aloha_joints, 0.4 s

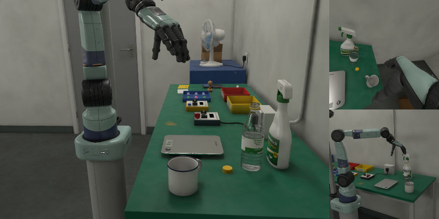R joints -16 -4 21 93 17 54 -17, 352 336 360, -5 9 -100, 64 77 3, 96, tips 15 -12 123, 21 106 124, 4 106 125, -13 107 122, -28 104 102. Camera 1115 395 435, -95 -10 -29, -9 100 -3
[-0.281, -0.061, 0.365, 1.624, 0.293, 0.938, -0.290, 1.00, 0.015, -0.012, 0.123, 0.021, 0.106, 0.124, 0.004, 0.106, 0.125, -0.013, 0.107, 0.122, -0.028, 0.104, 0.102]

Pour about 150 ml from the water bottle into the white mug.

[-0.252, 0.190, 0.506, 1.764, 0.090, 0.426, 0.163, 1.00, 0.015, -0.012, 0.123, 0.021, 0.106, 0.124, 0.004, 0.106, 0.125, -0.013, 0.107, 0.122, -0.028, 0.104, 0.102]
